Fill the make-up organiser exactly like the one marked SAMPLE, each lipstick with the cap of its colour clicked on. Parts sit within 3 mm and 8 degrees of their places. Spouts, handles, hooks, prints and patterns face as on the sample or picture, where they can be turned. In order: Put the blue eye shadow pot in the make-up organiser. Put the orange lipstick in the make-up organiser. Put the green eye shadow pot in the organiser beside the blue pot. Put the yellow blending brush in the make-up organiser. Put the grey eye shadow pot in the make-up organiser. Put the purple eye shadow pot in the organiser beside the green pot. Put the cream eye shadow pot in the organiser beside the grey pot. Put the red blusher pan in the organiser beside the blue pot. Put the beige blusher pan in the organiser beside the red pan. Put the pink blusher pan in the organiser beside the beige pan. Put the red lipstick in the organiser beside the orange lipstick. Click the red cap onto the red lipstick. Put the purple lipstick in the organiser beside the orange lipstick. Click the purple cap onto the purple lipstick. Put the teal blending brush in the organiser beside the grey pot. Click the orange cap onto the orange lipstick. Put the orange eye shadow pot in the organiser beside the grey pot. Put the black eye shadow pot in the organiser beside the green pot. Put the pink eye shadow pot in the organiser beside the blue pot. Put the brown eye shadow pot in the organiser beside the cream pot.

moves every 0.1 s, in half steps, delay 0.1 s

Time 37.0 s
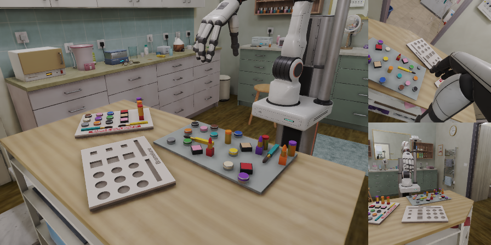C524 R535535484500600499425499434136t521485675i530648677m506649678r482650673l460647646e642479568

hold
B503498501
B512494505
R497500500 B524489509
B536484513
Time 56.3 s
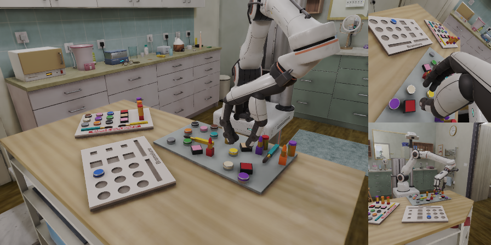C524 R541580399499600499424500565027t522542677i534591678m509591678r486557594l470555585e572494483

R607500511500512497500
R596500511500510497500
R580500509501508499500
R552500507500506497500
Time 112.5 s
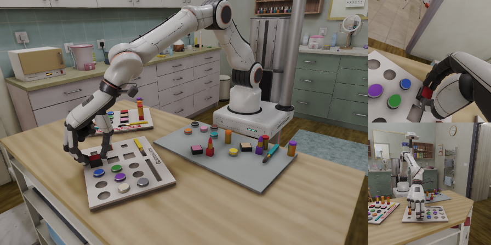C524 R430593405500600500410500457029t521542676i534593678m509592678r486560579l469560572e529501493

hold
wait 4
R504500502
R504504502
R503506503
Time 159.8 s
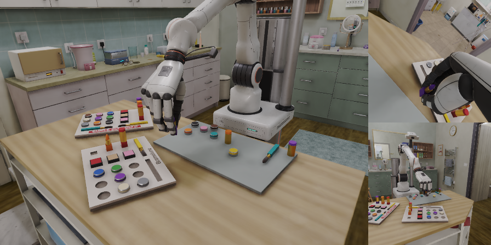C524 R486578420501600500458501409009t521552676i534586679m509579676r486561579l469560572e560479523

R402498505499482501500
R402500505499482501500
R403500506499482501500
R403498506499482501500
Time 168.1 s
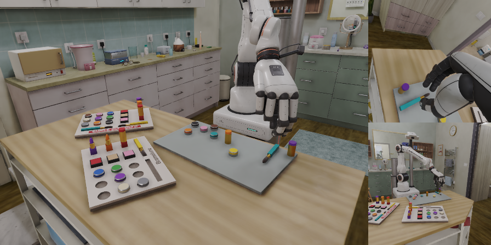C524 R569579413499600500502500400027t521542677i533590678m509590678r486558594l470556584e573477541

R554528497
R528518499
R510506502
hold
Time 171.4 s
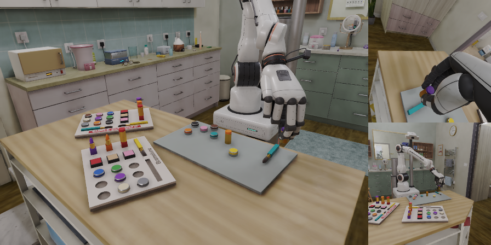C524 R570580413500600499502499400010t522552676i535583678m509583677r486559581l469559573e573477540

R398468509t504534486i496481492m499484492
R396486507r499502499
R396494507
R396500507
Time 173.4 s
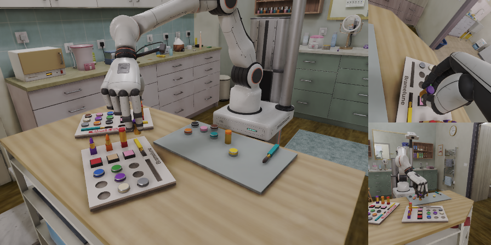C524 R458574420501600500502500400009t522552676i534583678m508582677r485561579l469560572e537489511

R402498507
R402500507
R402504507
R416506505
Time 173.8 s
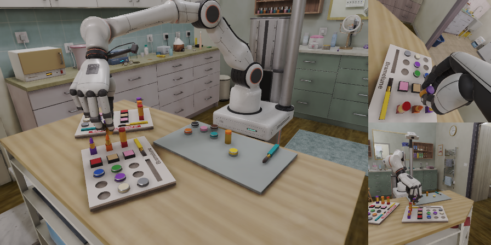C524 R436574421501600500502500400009t522552676i534583678m508582677r485561579l469560572e521501505

R433510506
R456508505
R479504500
R494500500
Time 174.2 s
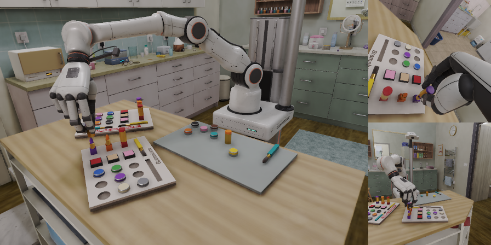C524 R423576422501600500502500400009t522552676i534583678m508582677r485561579l469560572e508514502

Rt502527490i496482493m500489495r500501499
Rt502522492i496484494m500491496
hold
Rt502523492
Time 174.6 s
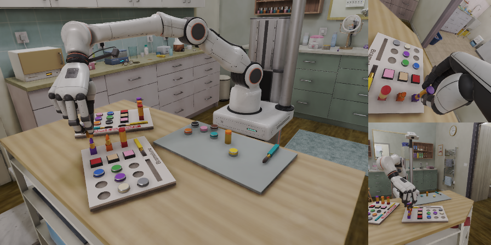C524 R422577422501600500502500400010t522552676i534583678m508582677r486562579l469560572e508515502

hold
R504496499
hold
R506496500
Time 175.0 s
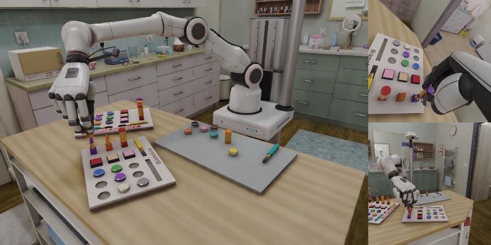C524 R423576422500600500502500400010t522551676i533583678m508582677r486562579l469560572e508515502

R504498502
hold
hold
R501504501496500501500
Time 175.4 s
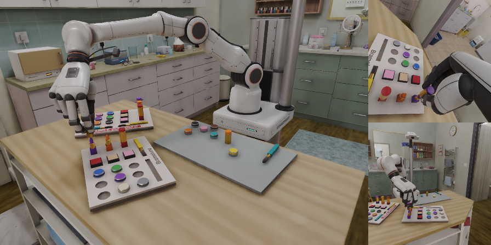C524 R423576422500600500502500400010t522551676i533583678m508582677r486562579l469560572e508514502

R503508503494500503500
R503516503
R501520501
R501520501
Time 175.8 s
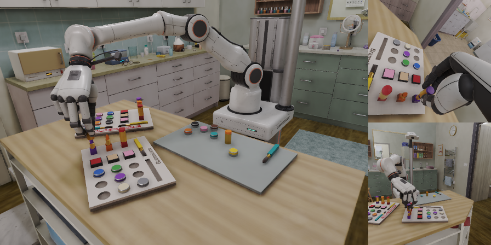C524 R423579422499600497502498400010t522551676i533583678m508582677r486562579l469560572e509513503

R501516501
R501512501
R503510500
R503506500
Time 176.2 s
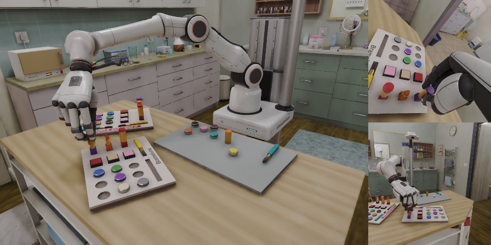C524 R423583422499600498502498400010t522551676i533583678m508582677r486562579l469560572e509513503

R501500501
hold
hold
R501506501
R503516500
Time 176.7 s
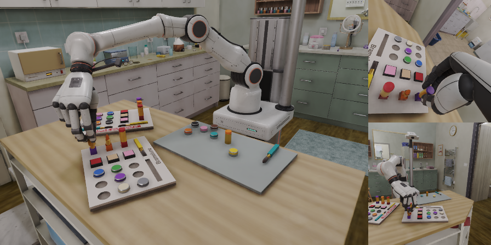C524 R423584422499600498502498400010t522551676i533583678m508582677r486562579l469560572e509513503

R503524500
R503524500
R503526503t501525491
R503532503t502529489i497482493m500489495
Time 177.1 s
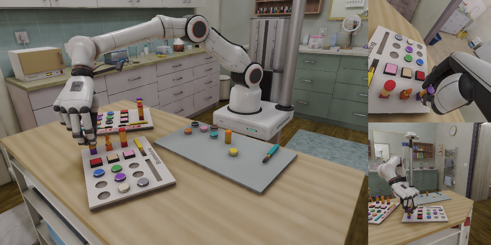C524 R423587422499600497502497400010t522551676i533583678m508582677r486562579l469560572e509513503

R501534501t504533487i497483494m500486494
R503534503t505535485i497482493m500485493
R504528502
Rm499486494
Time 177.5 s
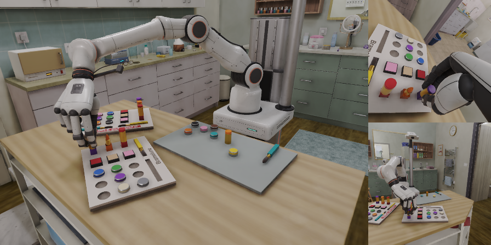C524 R422589422499600497501497400009t520552676i534583678m509581676r486562579l469560572e509513503

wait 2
R504518502
R504508502
R504500502
R504492502
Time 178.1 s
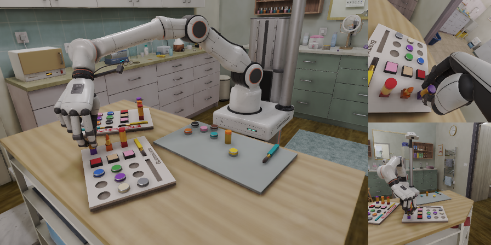C524 R423589422499600497501497400008t520552676i535583678m508581676r486562579l469560572e509513503

R504490502
Rt505530488i496483494m500487494
Rt504523492i496486496m500490496
Rm500491496
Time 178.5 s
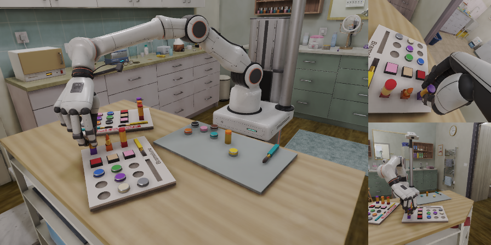C524 R423588422499600497502497400008t520553676i535584678m508581676r486562579l469560572e509513503

Ri497486495
R501500501t502512496i499493497m500495498
R501502501t500501500i501500500m500499500
R501504501t500499500i500501500m500501500
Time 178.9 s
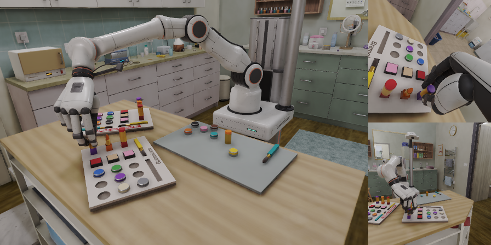C524 R423588422499600497502497400010t520552676i535584678m508581677r486562579l469560572e509513503

Rt500499500i500502500m500502500
Rt500499500i499502500m500502500
Rt500498499i499503500m500503500
R501494501501500499500t501494500i499505500m500507501r500498505l501498505
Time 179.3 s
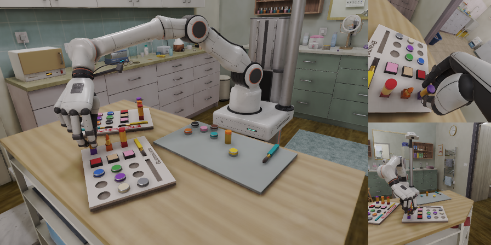C524 R423588422499600498502498400015t520549676i535587679m508584677r486562579l469560572e509513503

R501486501504500499500t501494500i499503499m501507501l500498504
R501472499504500499500m501504501r500497509l501497508
R501458499m501500500r500499506l501499505
R508452500500498500500t501501500m501500500r500498509l501499508
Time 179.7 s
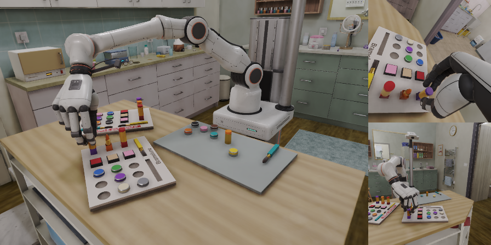C524 R423584422500600500502500400026t521543676i533590678m509590678r486558587l469556579e508514502

R517458501500496500500t501505499i500498499m500498499r500499503l501500503
R534474499500494500500t501499500i500501500m500501500r500499504l501499503
R554488497500490500500t500501500i500499500m500499500r500500501l501500500
R575494497500488500500t500501500m500498500r500501496l500501497
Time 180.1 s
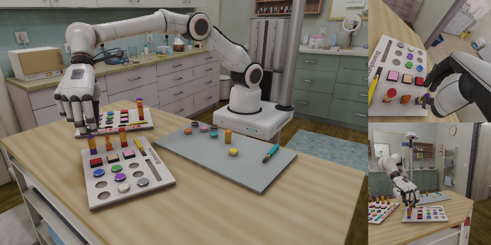C524 R428577422500600500505500400024t521545676i533590677m509590677r486557593l470555584e511511503

R589496495500486500500r500500496l501500496
R596498497501482499500t500502500i500499500r500500496l501500496
R598498495501482499500t500497501i500502501m500501501r500500504l500499504
R595498495501482499500t500501500i500499500m500499500r500500503l500500503
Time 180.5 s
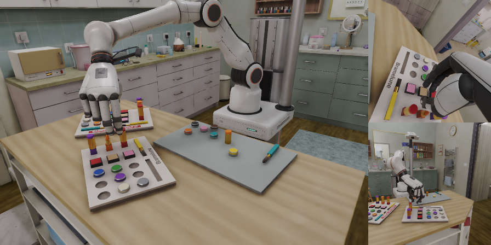C524 R447577420499600500517500401020t522547676i533589678m509587677r486557589l470556580e522500505

R595498495500482497500t500499500i500499500m500500501r500500504l500500504
R595498495500484497500t500502500m500499500r500500501l500500501
R596498497500484497500t500503499i500499499m500498499r500501497l500500498
R596496497501482499500t500499501i500499501m500501500r500500501l500500501
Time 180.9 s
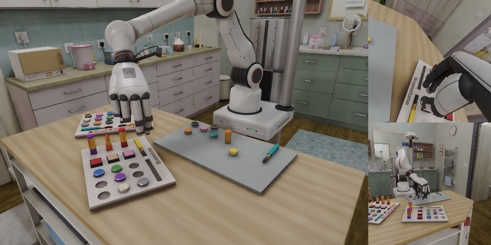C524 R468577419499600500529500404020t522547676i533588678m509587678r486557593l470556584e534491508

R596498497501482499500m500501500
R594498497500484497500i500500501
R592498495500484497500
R594498494500482497500i500500499
